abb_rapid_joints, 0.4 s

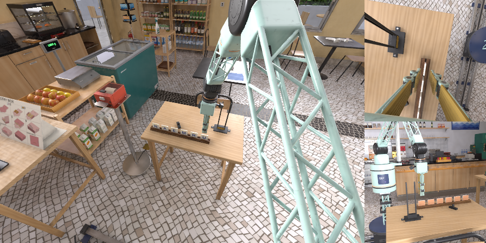R joints -21 52 94 0 35 -69, 810 302 134, -1 0 -100, -100 0 1, 32. Torso joints 205. Base. Camera 59 235 880, 70 22 -68, 30 -95 0
MoveAbsJ [-21.1,52.0,94.1,0.3,34.5,-69.0], vmax, fine, tool0;
g_MoveTo 32.2;
Set_torso [205.0];
Set_base [0.0,0.0,0.0];

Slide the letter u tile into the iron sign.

MoveAbsJ [-21.1,53.0,94.4,-0.2,32.7,-68.4], vmax, fine, tool0;
Set_base [0.0,-0.1,0.0];
